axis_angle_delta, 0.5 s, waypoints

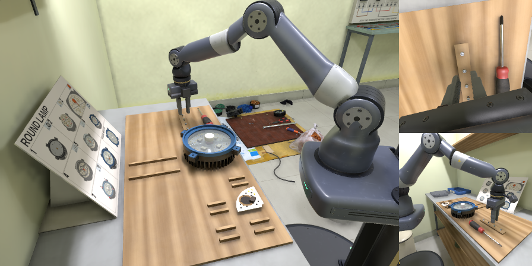R 610 -242 60, 0 0 -100, -85 -53 0, 23. Camera 384 696 545, 15 -84 -52, -99 -16 -2

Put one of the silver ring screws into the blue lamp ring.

position: 0.1 0.1 -2.7
